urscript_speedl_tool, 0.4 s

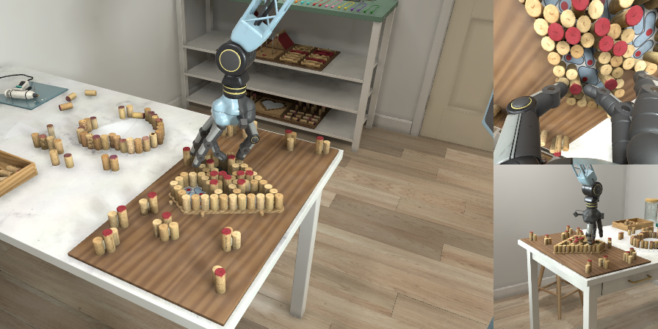R -27 642 1054, -3 100 -1, -97 -4 -23, 25, tips 0 -26 176, 30 102 174, 0 23 178, -30 101 174. Camera 722, 1 54 84, 100 -2 0

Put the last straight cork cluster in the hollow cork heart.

speedl(in_tool([-0.005, -0.002, -0.043, 0.00, 0.00, 0.00]), a=5)
rq_move(204)
set_thumb([0.000, 0.000, 0.000])
set_index([0.000, 0.044, -0.030])
set_middle([0.000, 0.000, 0.000])
set_ring([0.000, 0.048, -0.033])
